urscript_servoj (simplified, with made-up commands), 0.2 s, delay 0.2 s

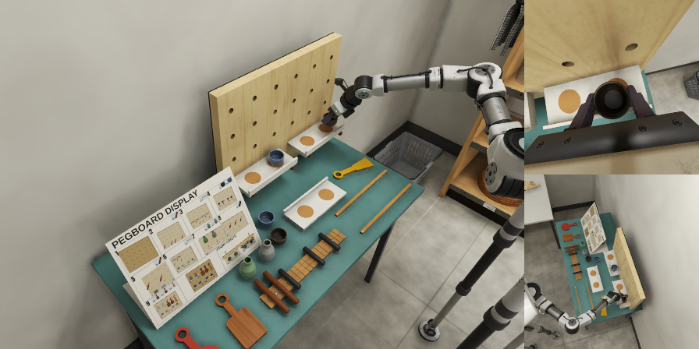R joints 74 102 -107 91 81 -47 -138, 825 -321 922, 50 -15 -85, -30 -95 -1, 55. Torso joints 665. Base. Camera 481 894 1801, 34 -63 -70, -88 -48 1
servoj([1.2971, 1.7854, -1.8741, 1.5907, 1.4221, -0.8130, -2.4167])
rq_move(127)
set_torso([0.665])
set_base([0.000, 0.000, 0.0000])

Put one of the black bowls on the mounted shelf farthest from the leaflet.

servoj([1.2636, 1.7569, -1.8967, 1.5158, 1.4343, -0.7867, -2.4681])
rq_move(150)
set_torso([0.666])
set_base([0.000, 0.000, 0.0001])
